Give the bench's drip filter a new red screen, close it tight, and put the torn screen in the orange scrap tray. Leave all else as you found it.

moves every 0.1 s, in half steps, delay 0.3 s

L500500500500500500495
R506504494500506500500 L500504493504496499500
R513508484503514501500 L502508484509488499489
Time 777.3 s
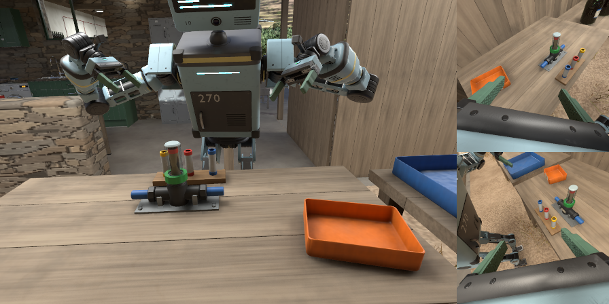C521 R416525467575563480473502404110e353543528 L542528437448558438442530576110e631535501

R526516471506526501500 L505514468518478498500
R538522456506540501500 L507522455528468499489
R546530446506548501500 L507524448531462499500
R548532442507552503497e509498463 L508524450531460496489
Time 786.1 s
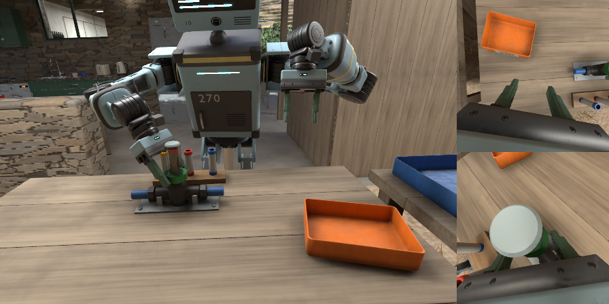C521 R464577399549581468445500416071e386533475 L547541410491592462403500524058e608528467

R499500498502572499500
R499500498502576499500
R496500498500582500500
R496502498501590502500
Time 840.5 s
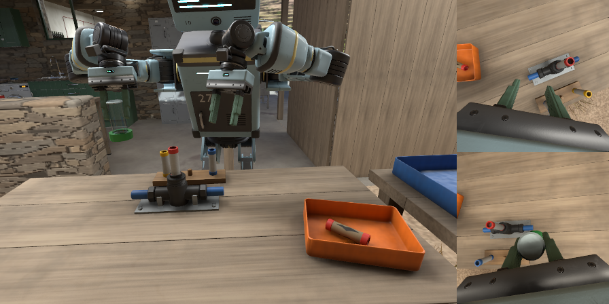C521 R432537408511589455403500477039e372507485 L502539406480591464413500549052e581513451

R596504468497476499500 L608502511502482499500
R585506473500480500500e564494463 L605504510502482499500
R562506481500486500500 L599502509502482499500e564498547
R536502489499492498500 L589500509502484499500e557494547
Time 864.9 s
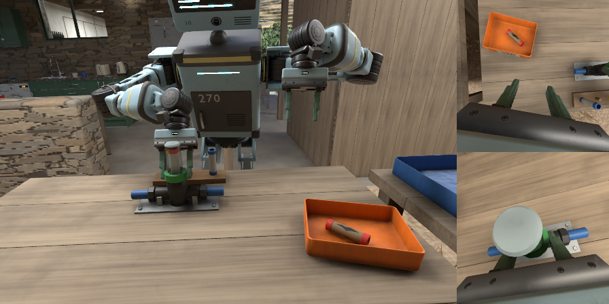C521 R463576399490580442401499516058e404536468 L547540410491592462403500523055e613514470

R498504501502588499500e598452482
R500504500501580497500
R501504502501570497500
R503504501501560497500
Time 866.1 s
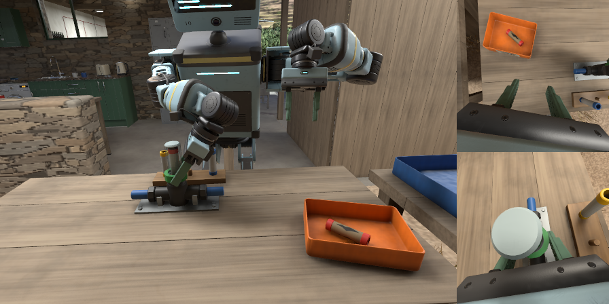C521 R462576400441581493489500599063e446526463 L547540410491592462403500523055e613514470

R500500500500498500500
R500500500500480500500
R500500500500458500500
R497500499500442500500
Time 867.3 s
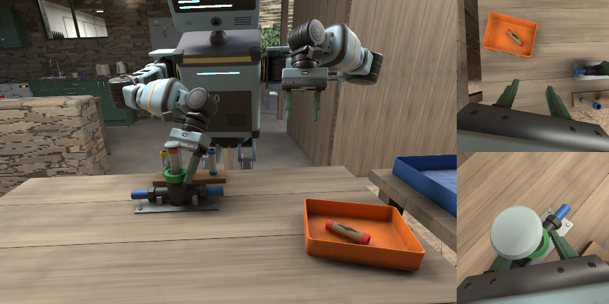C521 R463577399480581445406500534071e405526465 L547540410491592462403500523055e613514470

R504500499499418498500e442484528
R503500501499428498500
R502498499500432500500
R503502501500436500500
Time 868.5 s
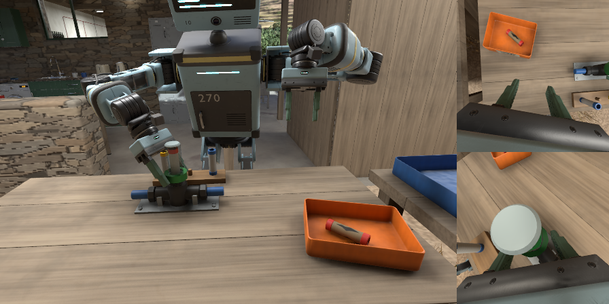C521 R464577399555581480466500406071e390529473 L547540410491592462403500523055e613514470

R501502502497438499474
R498500501498458501500
R498500501498482501500
hold
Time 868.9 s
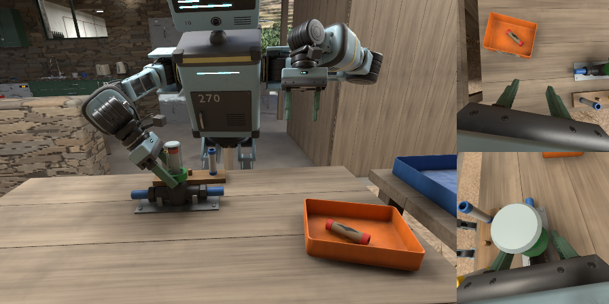C521 R464577400558581512520500402071e408530465 L547540410491592462403500523055e613514470

hold
R498500497498514501500
R498500497500536500500
R498500497500556500500
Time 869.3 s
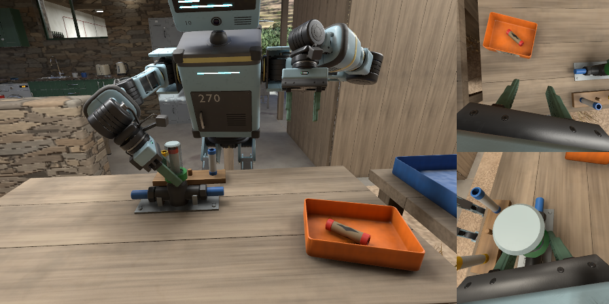C521 R464577400556581519533500406058e412529464 L547540410491592462403500523055e613514470

R498500497501570502500
R498500497501576502500
R498500497502574499500
R498500497502570499500
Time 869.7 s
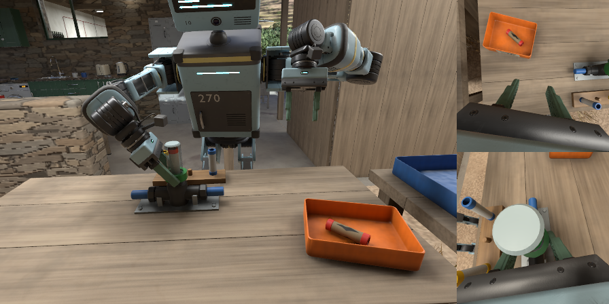C521 R464577400559581501503500400058e396533470 L547540410491592462403500523055e613514470

R498500497502566499500
R499500498502564499500e485500510
R497500499502566499500
R497502499503568498500
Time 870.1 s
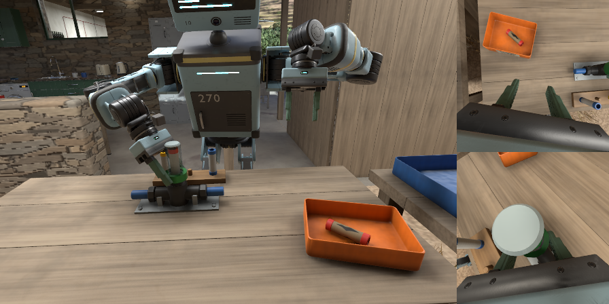C521 R464577399549581467445499416058e386531475 L547540410491592462403500523055e613514470

R497502499503570498500
R497502499503572498500
R497502499503580498500
R497504499503590498500
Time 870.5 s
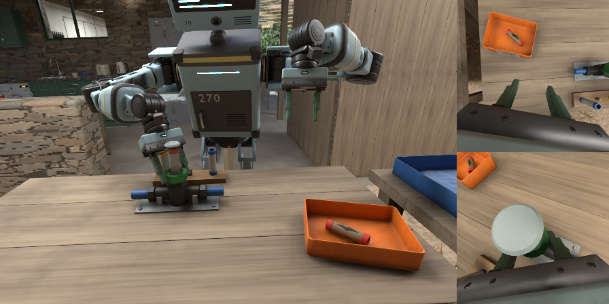C521 R464577399526581447411499454058e387532475 L547540410491592462403500523055e613514470

R496504498502594496500
R497504499502594496500
R497504499502596496500e600492470
R498504501501596497500e603466471
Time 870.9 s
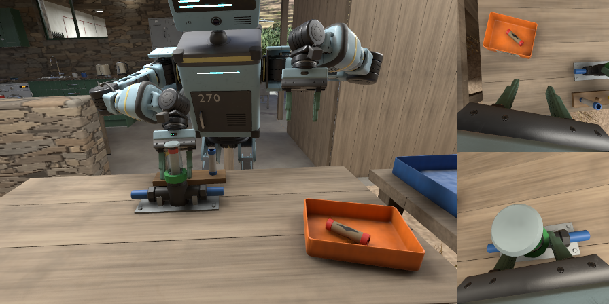C521 R463577399494581441400499509058e401534468 L547540410491592462403500523055e613514470

R498504501501590497500e600458478
R498502501501584497500
R500502500501576497500
R500502500499564498500
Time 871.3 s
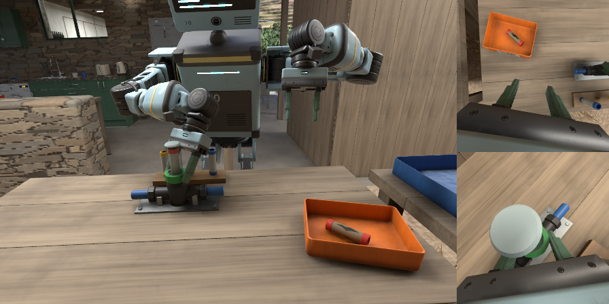C521 R463577399457581460431499573058e423528462 L547540410491592462403500523055e613514470

R502502499500552500500
R502502499500532500500
hold
hold
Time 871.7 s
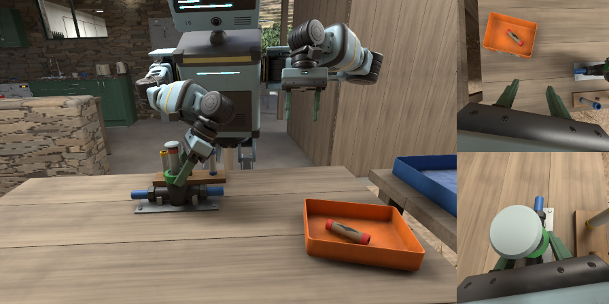C521 R462577400442581490483500599058e444527463 L547540410491592462403500523055e613514470

R502502499499498498512
hold
hold
R499502498500500500500
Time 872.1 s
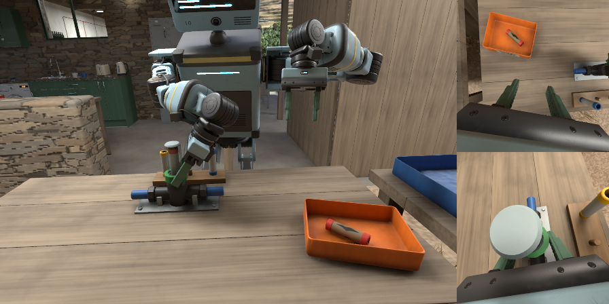C521 R462577400441581493488500599058e446527463 L547540410491592462403500523055e613514470

R499500498500498500500
R500500500500482500500
R500500500500460500500
R497500499500442500500
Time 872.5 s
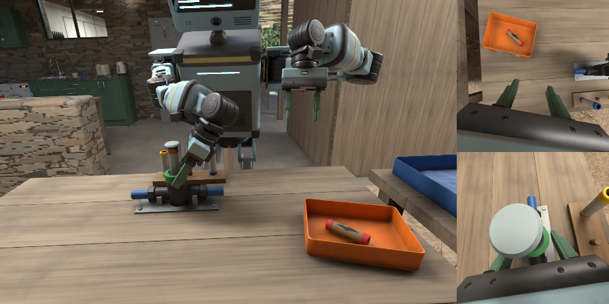C521 R463577399442581493488500599070e446527463 L547540410491592462403500523055e613514470

R499500498500430500500
R501500497500422500500
R501500497500414500500
R502500499500408500500
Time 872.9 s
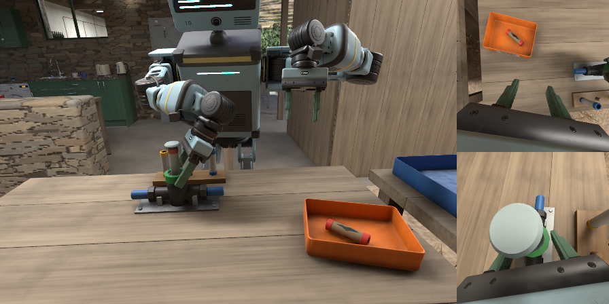C521 R463577399447581473455500589070e428528462 L547540410491592462403500523055e613514470

R503500501500406500500
R503500501499406498500
R504500499499406498500e408488534
R503500501500406500500
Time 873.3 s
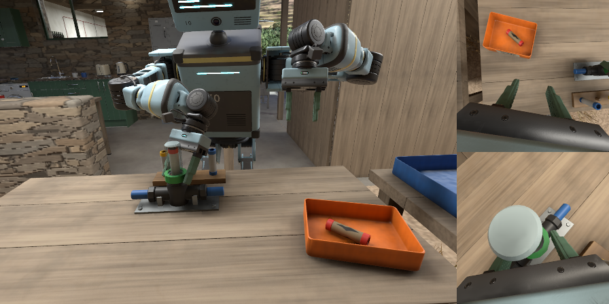C521 R463577399480581445406499534070e406527465 L547540410491592462403500523055e613514470

R503498501500416500500e441480527
R503500501501426497500
R503498498499432498500
R502498499499436498500
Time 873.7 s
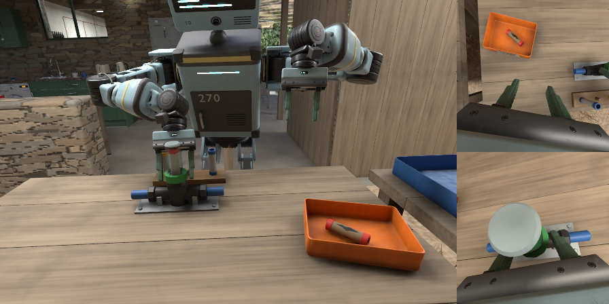C521 R463578399515581443404499473070e389524472 L547540410491592462403500523055e613514470

R502500499500438500500
R500498500498440501500
R501500502498438501500
R501500502500438500500e527530490
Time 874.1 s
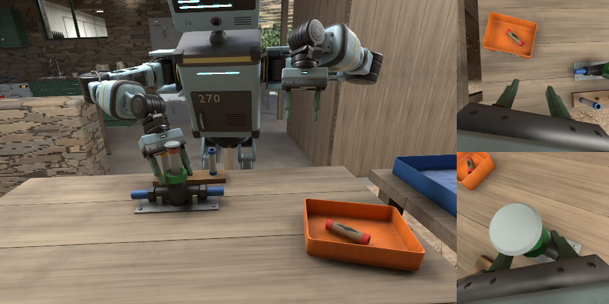C521 R464578399541581458429500430070e385524475 L547540410491592462403500523055e613514470

R503498501500436500500e542544484
R501500502498428501500e561542477
R501504504498422501500
R501500502497428499500
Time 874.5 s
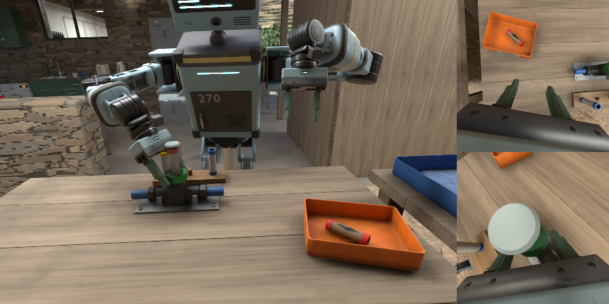C521 R464577399555581481467500405070e390530472 L547540410491592462403500523055e613514470

R500502500497438499474
R498502501498460501500
hold
R496502498498498501500
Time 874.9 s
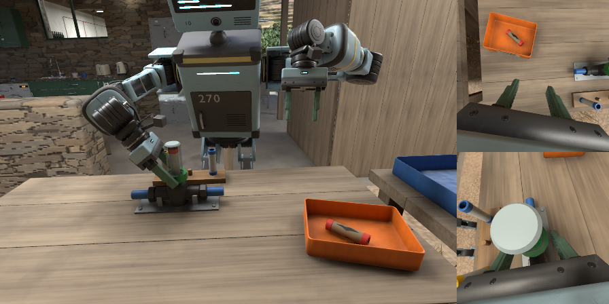C521 R464578400557581516526500404068e409531465 L547540410491592462403500523055e613514470

hold
R498502497498518501500
R498502497498540501500
R497502495501560502500
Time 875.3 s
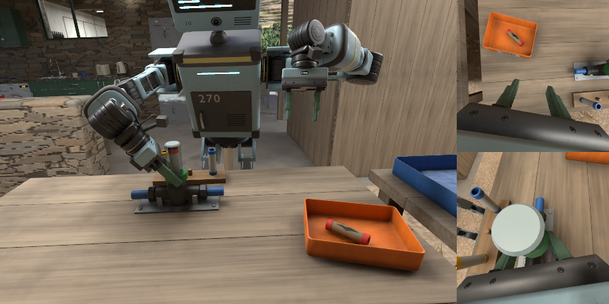C521 R464578400556581520533500406058e413530464 L547540410491592462403500523055e613514470

R497502495501572502500
R496500498500576500500
R496500498500576500500
R496500498502572499500
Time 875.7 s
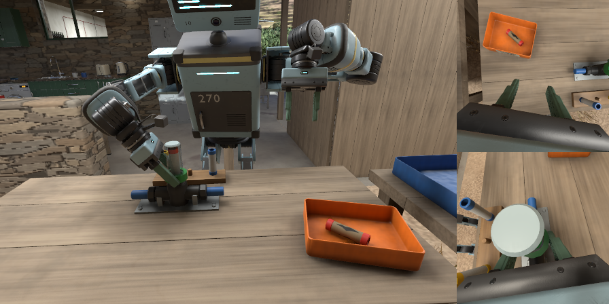C521 R464578400558581500501500400058e396533470 L547540410491592462403500523055e613514470

R496502498501568497500
R496502498501566497500e485500510
R497502499502566499500
R497502499502568499500
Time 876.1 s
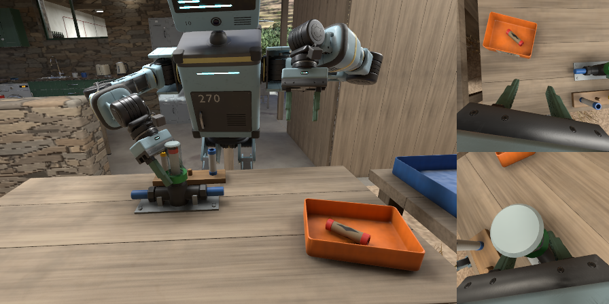C521 R464578399549581469448500415058e386532475 L547540410491592462403500523055e613514470

R497502499502570499500
R497502499502576499500
R497504499502584499500
R497504499502590499500
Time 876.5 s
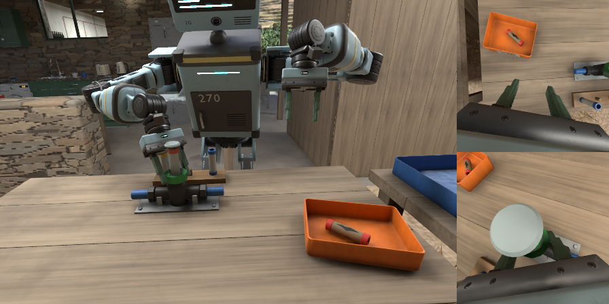C521 R464577399528581448413499451058e388532474 L547540410491592462403500523055e613514470

R497504499503590498500
R497504499502580499500
R498504501502568499500
R498504501501552497500e553494487
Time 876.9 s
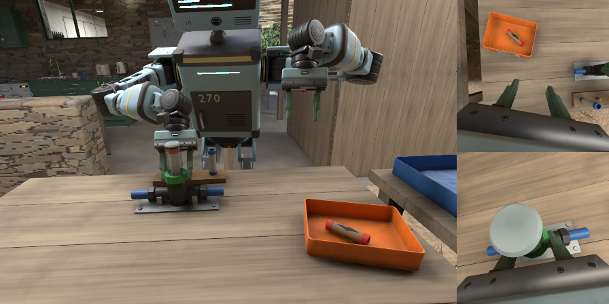C521 R463577399491581441401499514058e403535468 L547540410491592462403500523055e613514470

R498504501501534497500e535480487
R500504500501530497500e527474490
R500504500501534497500
R500504500501538497500e542478492
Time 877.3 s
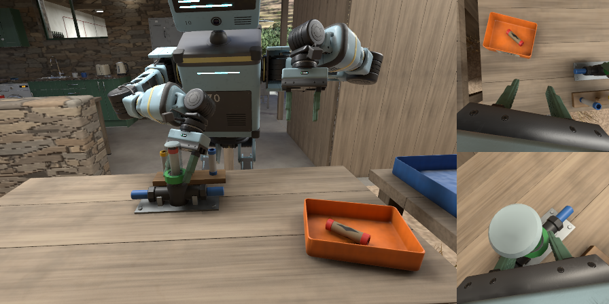C521 R463577399465581452419499559058e415533464 L547540410491592462403500523055e613514470

R500504500501538497500
R500504500501536497500
R500504500502530499500
R500504500500524500500
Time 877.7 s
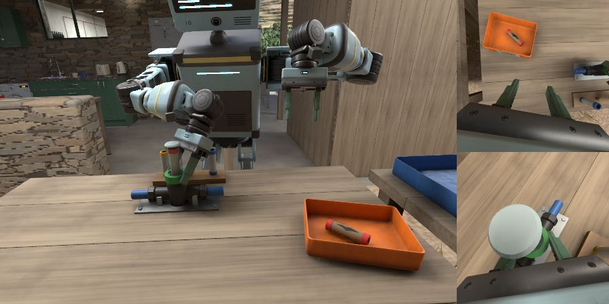C521 R463577399453581464438500579058e424528462 L547540410491592462403500523055e613514470

hold
hold
R503502501501506497518
hold
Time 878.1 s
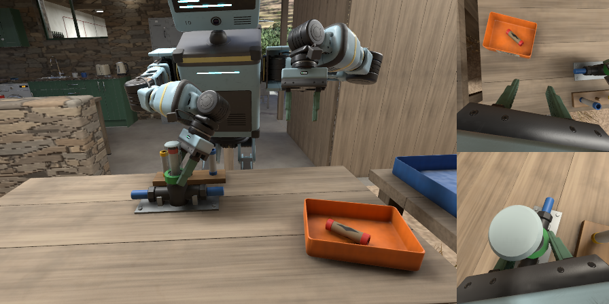C521 R462577399449580470449500586058e429529462 L547540410491592462403500523055e613514470

hold
hold
R501500502500500500506
R504494502500492500500
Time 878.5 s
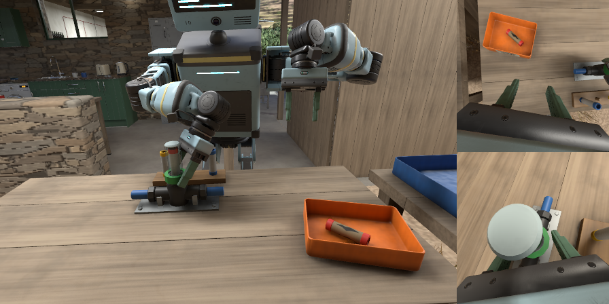C521 R463577399449581471451500587076e429529462 L547540410491592462403500523055e613514470

R508486505500482500500
R512474511500470500500
R514466517500458500503
R513460520502454499500
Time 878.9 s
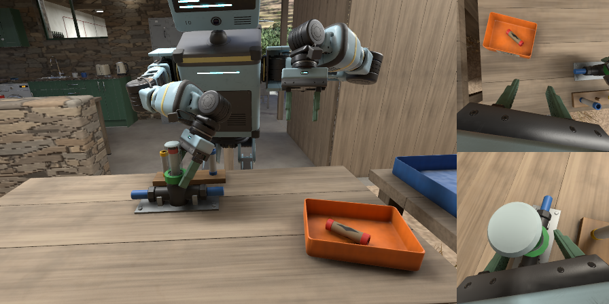C521 R464576400451581468445500584082e427528462 L547540410491592462403500523055e613514470

R511460524502452499500
R508456526502452499500
R503456527502452499503
R499452527502452499500
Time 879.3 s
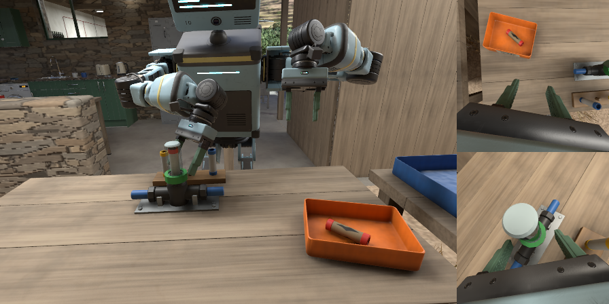C521 R466569403463581456424500564085e416524463 L547540410491592462403500523055e613514470

R493452529503454498500e437470517
R489450527504454499500e435468521
R485448524504452499504
R481448522504454499500
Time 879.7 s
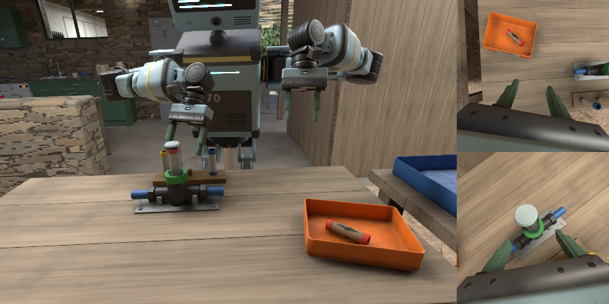C521 R466557410484582446404500528088e402518466 L547540410491592462403500523055e613514470

R479450519504458499500
R482462512504468499500
R490476507502480499500
R497488502500492500500
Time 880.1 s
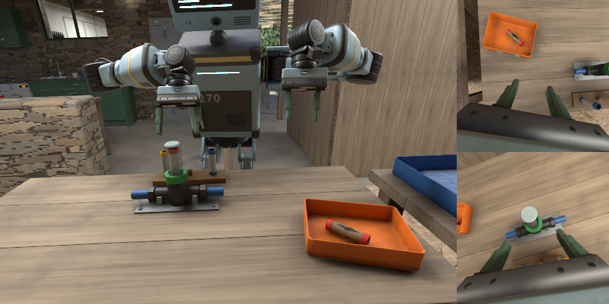C521 R462546415503584446400500494092e389513472 L547540410491592462403500523055e613514470

R497496499501498502500
hold
R500500500
hold
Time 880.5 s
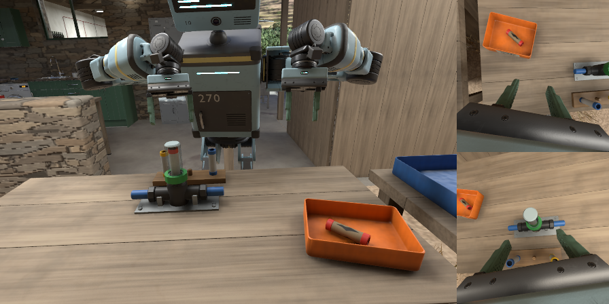C521 R461543416508585448401500484092e386512473 L547540410491592462403500523055e613514470

hold
hold
hold
hold
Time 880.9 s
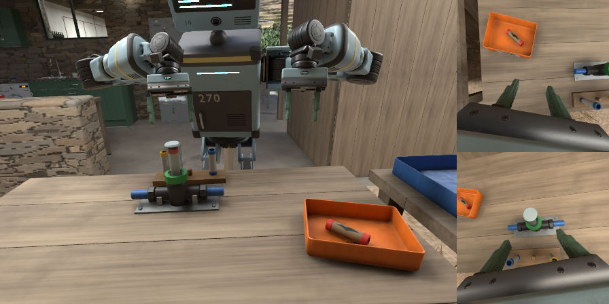C521 R461542416508585448401500485092e386512473 L547540410491592462403500523055e613514470

hold
hold
hold
hold
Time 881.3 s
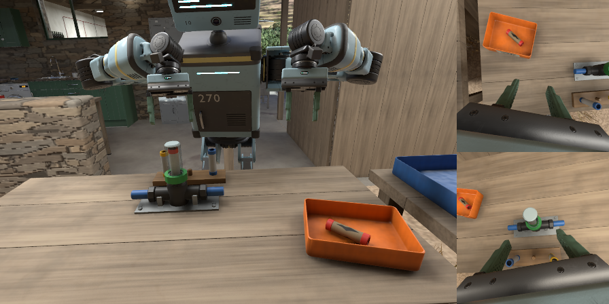C521 R461542416508585448401500485092e386512473 L547540410491592462403500523055e613514470

done
